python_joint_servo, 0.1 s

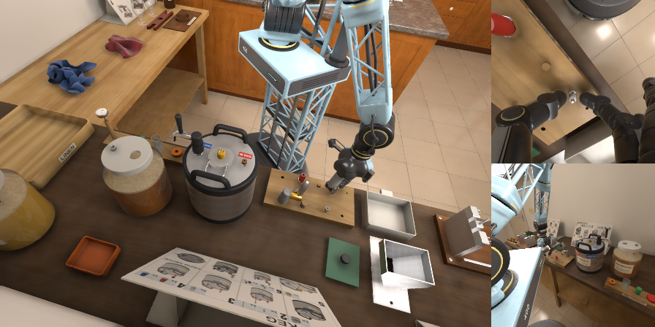R joints -57 45 32 121 -52 29 -56, 120 546 57, 0 0 -100, -100 -9 0, 18, tips 0 -21 176, 30 105 171, 0 20 178, -30 107 170. Torso joints 559. Base. Camera 665 782 763, -34 -51 -79, -88 47 7
arm.servo_j([-0.996, 0.790, 0.560, 2.104, -0.901, 0.500, -0.982])
arm.gripper.move(0.018)
arm.move_thumb(0.000, -0.021, 0.176)
arm.move_index(0.030, 0.105, 0.171)
arm.move_middle(0.000, 0.020, 0.178)
arm.move_ring(-0.030, 0.107, 0.170)
torso.move(0.559)
base.move(0.000, 0.000, 0.000)

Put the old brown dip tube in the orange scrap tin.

arm.servo_j([-0.977, 0.770, 0.582, 2.110, -0.882, 0.517, -1.000])
arm.gripper.move(0.026)
arm.move_thumb(0.000, -0.026, 0.176)
arm.move_index(0.030, 0.119, 0.162)
arm.move_middle(0.000, 0.023, 0.178)
arm.move_ring(-0.030, 0.122, 0.159)
